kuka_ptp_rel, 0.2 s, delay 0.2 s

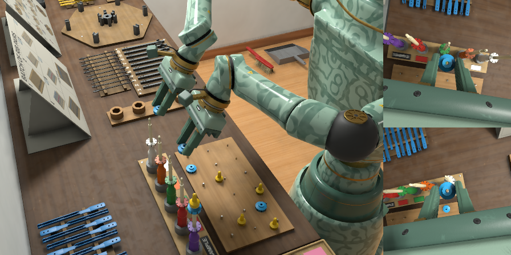R joints 121 26 -118 99 -124 71 59, 601 -118 993, 50 0 -86, 0 -100 0, 28. L joints 101 17 -93 93 91 -95 -75, 590 31 985, 50 -2 -87, -3 -100 1, 28. Torso joints 290. Base. Camera 864 734 1706, -29 -69 -66, -92 38 0

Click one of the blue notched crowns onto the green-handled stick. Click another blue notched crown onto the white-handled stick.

R: GRIP(0.2)
L: PTP_REL {A1 -0.02, A2 -0.03, A3 -0.03, A4 0.09, A5 -0.44, A6 0.11, A7 0.42}
L: GRIP(0.0)
